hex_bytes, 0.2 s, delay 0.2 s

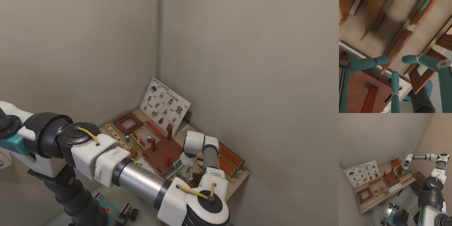R 139 877 441, 0 100 -1, -68 -1 -73, 29, tips 0 -21 199, 18 10 200, -19 10 199. Base. Camera 1037, 5 69 72, 100 -7 0

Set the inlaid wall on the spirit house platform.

800800800800800800D4D800800800800800800800800800800800800
